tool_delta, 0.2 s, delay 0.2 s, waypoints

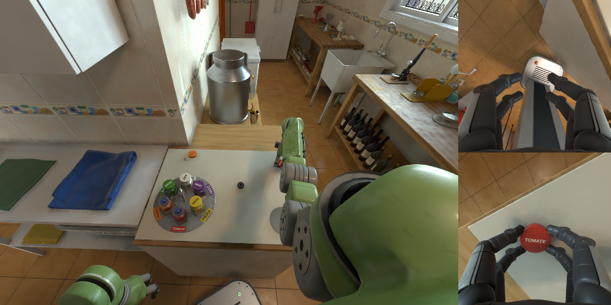R 281 736 599, 0 100 0, -45 0 -89, 33, tips 19 -23 146, 18 26 146, -18 25 146, -18 -22 145. L -264 678 24, 0 100 0, 67 0 74, 40, tips 18 28 147, 18 -28 146, -18 -28 146, -18 28 147. Base. Camera 777, 0 74 68, 100 0 0

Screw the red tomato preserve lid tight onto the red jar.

R472544483499500501485t499522491i500467487m500470488r500531486 L500499500500500500499i500500500m500500500r500500500 B500501500
